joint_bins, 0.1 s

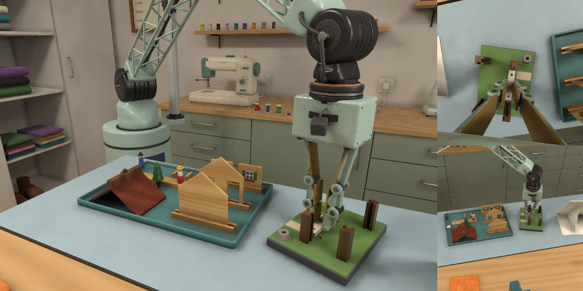R joints 1 49 73 0 57 -100, 977 -24 50, 1 0 -100, -99 -14 -1, 17. Torso joints 32. Base. Camera 1274 -512 382, -75 57 -32, 61 79 0

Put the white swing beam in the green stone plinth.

128 128 128 128 128 128 43 128 128 128 128
